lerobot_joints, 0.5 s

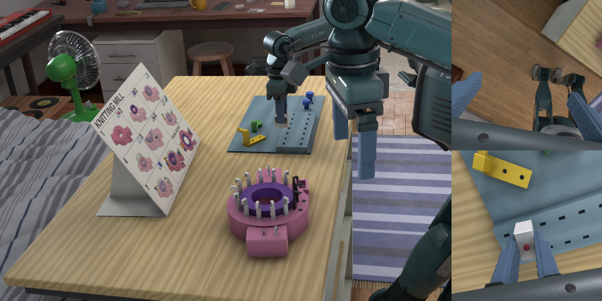R joints 73 91 -78 111 -92 86 46, 354 -454 86, 0 -1 -100, -43 -90 1, 19. L joints 152 55 -121 93 -56 110 -146, 387 331 388, 0 0 -100, 0 -100 0, 110. Torso joints 383. Base. Camera 608 1077 800, -5 -89 -46, -99 11 -10
{"right_j1.pos": 73.1, "right_j2.pos": 90.6, "right_j3.pos": -77.8, "right_j4.pos": 111.3, "right_j5.pos": -92.0, "right_j6.pos": 85.6, "right_j7.pos": 46.4, "right_grip.pos": 17, "left_j1.pos": 151.7, "left_j2.pos": 55.4, "left_j3.pos": -121.1, "left_j4.pos": 93.2, "left_j5.pos": -56.3, "left_j6.pos": 110.4, "left_j7.pos": -145.5, "left_grip.pos": 100, "t1.pos": 383.3, "forward.pos": 0.0, "left.pos": 0.0, "turn_left.pos": 0.0}

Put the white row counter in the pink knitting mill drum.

{"right_j1.pos": 80.7, "right_j2.pos": 81.4, "right_j3.pos": -83.7, "right_j4.pos": 121.4, "right_j5.pos": -92.6, "right_j6.pos": 88.4, "right_j7.pos": 29.4, "right_grip.pos": 0, "left_j1.pos": 151.6, "left_j2.pos": 55.6, "left_j3.pos": -121.2, "left_j4.pos": 93.6, "left_j5.pos": -56.5, "left_j6.pos": 110.1, "left_j7.pos": -145.4, "left_grip.pos": 100, "t1.pos": 385.9, "forward.pos": -0.1, "left.pos": 0.0, "turn_left.pos": 0.0}
